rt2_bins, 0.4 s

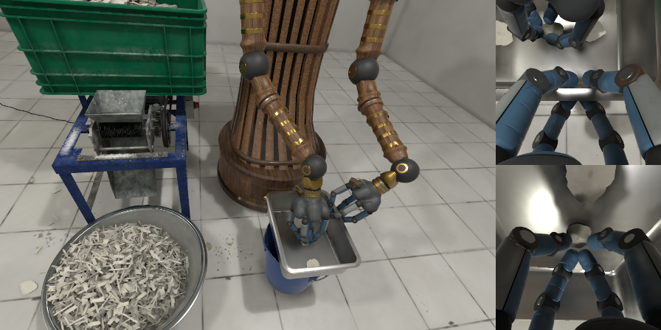R 617 -17 302, 37 5 -93, 55 79 27, 15, tips 0 -25 179, 27 3 179, 2 9 178, -9 -2 178. L 551 101 349, -1 -59 -80, -71 -56 42, 17, tips 0 21 178, 16 2 178, -2 -15 177, -15 -2 177. Camera 1046 -386 1088, -71 18 -68, 15 98 10

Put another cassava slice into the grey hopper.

0 128 128 159 128 128 128 254 128 128 128 128 128 128 128 128 128 128 128 128 128 128 128 128 128 128 252 128 128 128 128 128 128 128 128 128 128 128 128
